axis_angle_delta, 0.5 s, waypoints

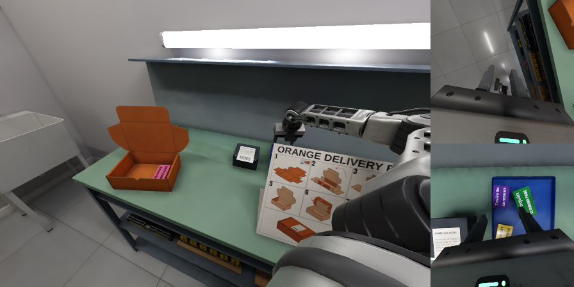R 381 -662 989, 25 -38 -89, -72 -69 10, 68. L 366 250 1126, 34 0 -94, 0 -100 0, 34. Base. Head -37 34. Camera 111 -53 1373, 66 -49 -56, -60 -80 0

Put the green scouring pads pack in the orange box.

right position: -5.0 -6.5 -3.5; rotation: 0.65 0.60 0.46 9.2
left position: 0.0 0.0 0.0
base: 0.0 0.0 0.0
